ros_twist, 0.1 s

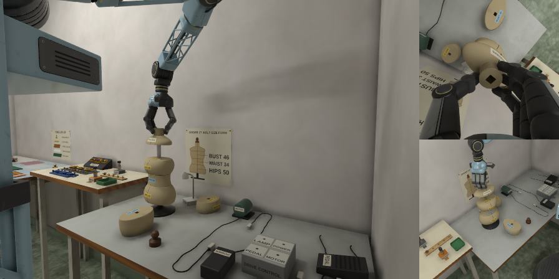R 708 -3 397, -2 6 -100, -18 98 6, 38, tips 0 -29 176, 30 24 177, 0 32 178, -30 18 176. Camera -273 -475 415, 97 23 -6, 23 -97 0

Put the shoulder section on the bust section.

twist: {linear: {x: 0.000, y: 0.000, z: 0.000}, angular: {x: 0.00, y: 0.00, z: 0.00}}
gripper: {position: 0.023}
thumb: {thumb_x: 0.000, thumb_y: 0.000, thumb_z: 0.000}
index: {index_x: 0.000, index_y: 0.000, index_z: 0.000}
middle: {middle_x: 0.000, middle_y: 0.000, middle_z: 0.000}
ring: {ring_x: 0.000, ring_y: 0.000, ring_z: 0.000}
